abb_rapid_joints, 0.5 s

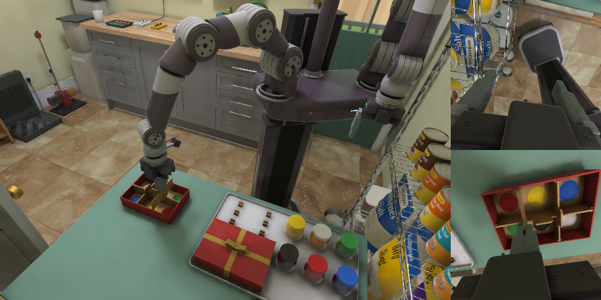R joints 72 47 36 71 0 25 -38, 192 -594 94, 0 0 -100, -56 -83 0, 2. L joints -32 7 16 139 0 18 -3, 252 68 277, -1 0 -100, -56 -83 0, 94. Torso joints 836. Base. Camera 794 -519 738, -75 17 -64, 19 98 4
T_ROB_R: MoveAbsJ [71.9,47.5,36.4,70.8,-0.2,25.5,-37.8], vmax, fine, tool0;
T_ROB_R: g_MoveTo 2.0;
T_ROB_L: MoveAbsJ [-31.8,6.9,16.5,139.4,0.3,17.6,-2.6], vmax, fine, tool0;
T_ROB_L: g_MoveTo 94.0;
Set_torso [835.8];
Set_base [0.0,0.0,0.0];

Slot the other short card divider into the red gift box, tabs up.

T_ROB_R: MoveAbsJ [71.9,49.2,36.4,69.8,-0.3,24.9,-37.8], vmax, fine, tool0;
T_ROB_R: g_MoveTo 0.0;
Set_base [0.0,0.1,0.0];
